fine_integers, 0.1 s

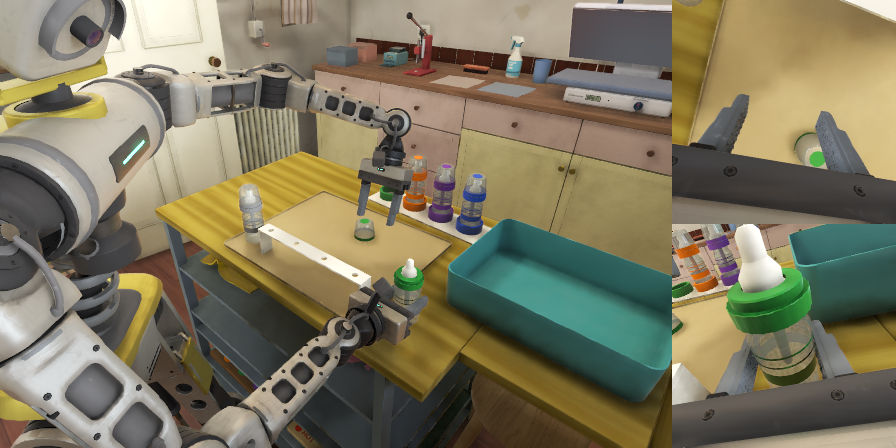R 508 103 54, 71 67 -19, 69 -73 0, 50. L 471 306 119, -23 -28 -93, -76 65 0, 68. Base. Camera 337 -503 603, 4 85 -53, 100 -6 -2
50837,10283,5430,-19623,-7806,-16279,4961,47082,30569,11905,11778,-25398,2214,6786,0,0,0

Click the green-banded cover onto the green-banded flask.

50860,10294,5335,-19658,-7825,-16258,3958,46584,34096,10581,13438,-24123,2914,7086,-2,-8,-3
